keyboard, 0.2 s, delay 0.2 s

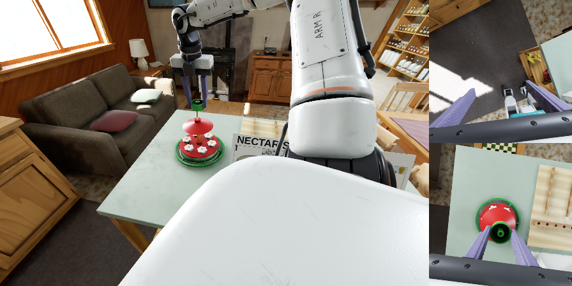R -64 282 575, 4 99 11, 98 -2 -22, 50. L -431 117 -56, 0 100 0, 47 0 88, 128. Base. Head -62 40. Camera 526, 0 64 77, 100 0 0

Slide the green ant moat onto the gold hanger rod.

R> x10
